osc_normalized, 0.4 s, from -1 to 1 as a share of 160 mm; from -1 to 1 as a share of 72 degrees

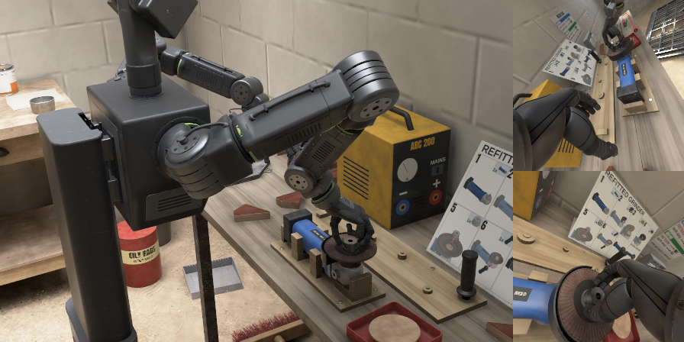R 419 -156 124, -1 -1 -100, 89 -45 -1, 35, tips 14 16 104, 20 63 105, 5 64 105, -8 35 52, -18 33 47. L 437 193 180, 0 0 -100, -50 87 0, 62, tips 13 -2 104, 17 -76 105, 3 -77 105, -10 -77 102, -23 -76 91. Base. Camera -284 -1181 856, 39 82 -41, 89 -45 -5

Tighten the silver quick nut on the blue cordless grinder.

[-0.008, -0.014, -0.009, 0.004, 0.011, 0.659, 0.13, -0.006, -0.003, 0.000, 0.000, 0.000, 0.000, 0.000, 0.000, 0.000, 0.000, -0.002, 0.008, -0.003, 0.001, 0.012, 0.000, -0.008, 0.001, 0.000, 0.000, 0.000, -0.54, 0.000, 0.000, 0.000, 0.000, 0.000, 0.000, 0.000, 0.000, 0.000, 0.000, 0.000, 0.000, 0.000, 0.000, 0.000, 0.000, 0.000, 0.000]
